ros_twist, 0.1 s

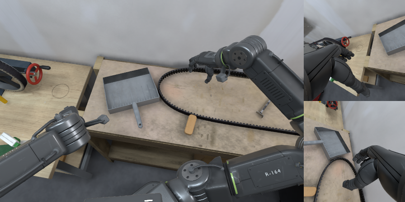R 331 -450 1192, -3 4 -100, 99 15 -2, 57, tips 13 7 105, 18 75 106, 3 78 105, -10 75 102, -23 77 91. L 410 -31 1183, 0 0 -100, -100 0 0, 81, tips 13 10 103, 18 -89 104, 3 -90 105, -11 -90 102, -24 -88 86. Camera 108 -89 1755, 37 -26 -89, -58 -81 0

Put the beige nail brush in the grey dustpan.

right_twist: {linear: {x: -0.076, y: 0.057, z: -0.194}, angular: {x: 0.07, y: 0.03, z: 0.48}}
right_gripper: {position: 0.056}
right_thumb: {thumb_x: 0.000, thumb_y: 0.026, thumb_z: 0.001}
right_index: {index_x: 0.000, index_y: 0.010, index_z: -0.010}
right_middle: {middle_x: 0.000, middle_y: 0.018, middle_z: -0.001}
right_ring: {ring_x: 0.000, ring_y: 0.000, ring_z: 0.000}
right_little: {little_x: 0.000, little_y: 0.000, little_z: 0.000}
left_twist: {linear: {x: 0.000, y: 0.000, z: 0.000}, angular: {x: 0.00, y: 0.00, z: 0.00}}
left_gripper: {position: 0.081}
left_thumb: {thumb_x: 0.000, thumb_y: 0.000, thumb_z: 0.000}
left_index: {index_x: 0.000, index_y: 0.000, index_z: 0.000}
left_middle: {middle_x: 0.000, middle_y: 0.000, middle_z: 0.000}
left_ring: {ring_x: 0.000, ring_y: 0.000, ring_z: 0.000}
left_little: {little_x: 0.000, little_y: 0.000, little_z: 0.000}
